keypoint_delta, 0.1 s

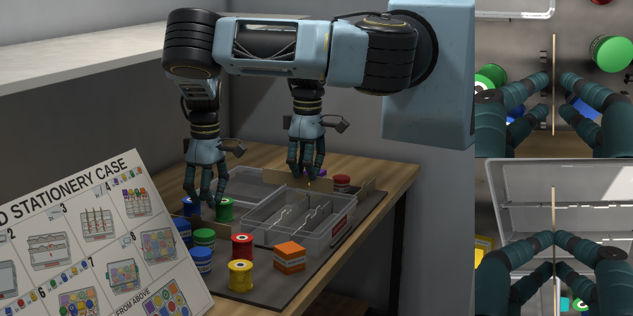R 144 452 1339, 0 100 1, -48 1 -88, 0, tips 19 -6 130, 19 7 130, -19 7 130, -19 -6 131. L -67 484 1273, 0 100 0, -45 0 -89, 10, tips 19 13 131, 19 -13 131, -19 -13 131, -19 13 131. Base. Camera 580, 0 30 95, 100 1 0

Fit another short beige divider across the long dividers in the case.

R505510458500500498500500498t500510495i500483491m500483491r500517491 L500500500498500496502500504t500500500i500500500m500500500r500500501 B500500500
